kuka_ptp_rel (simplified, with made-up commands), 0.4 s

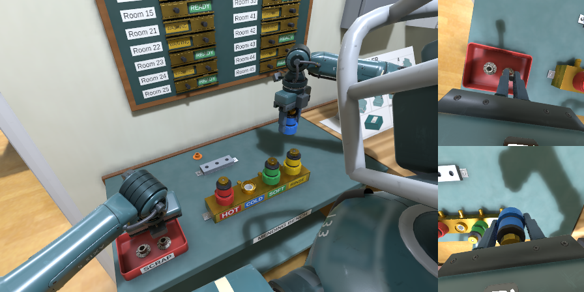R joints 105 36 -90 83 -78 100 -145, 513 -188 158, -1 1 -100, 23 -97 -2, 53. L joints 100 76 -94 137 -104 83 -115, 385 278 78, 38 2 -93, 6 -100 0, 10. Torso joints 265. Base. Camera 7 243 552, 76 -28 -59, -39 -92 -7

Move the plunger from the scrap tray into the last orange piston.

R: PTP_REL {A1 0.02, A2 0.04, A3 0.01, A4 0.08, A5 0.01, A6 0.00, A7 0.04}
R: GRIP(45.2)
L: PTP_REL {A1 -0.88, A2 -14.67, A3 1.60, A4 -12.97, A5 0.55, A6 0.75, A7 1.59}
L: GRIP(0.0)
